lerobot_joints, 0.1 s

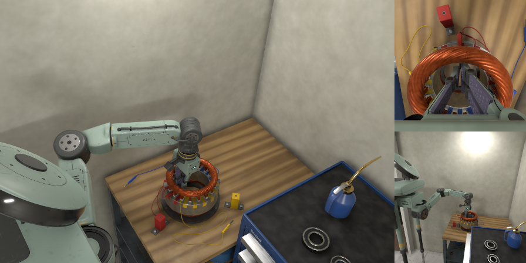R joints -78 107 84 105 -111 -97 -31, 640 183 909, -11 0 -99, -4 100 0, 2. Torso joints 605. Base. Camera 107 -551 1989, 46 58 -67, 81 -59 5
{"j1.pos": -77.6, "j2.pos": 107.3, "j3.pos": 83.8, "j4.pos": 105.1, "j5.pos": -111.4, "j6.pos": -96.5, "j7.pos": -31.0, "grip.pos": 2, "t1.pos": 605.5, "forward.pos": 0.0, "left.pos": 0.0, "turn_left.pos": 0.0}

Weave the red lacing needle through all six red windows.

{"j1.pos": -76.0, "j2.pos": 107.1, "j3.pos": 84.1, "j4.pos": 103.0, "j5.pos": -111.0, "j6.pos": -97.0, "j7.pos": -29.5, "grip.pos": 0, "t1.pos": 605.4, "forward.pos": 0.0, "left.pos": 0.0, "turn_left.pos": 0.0}
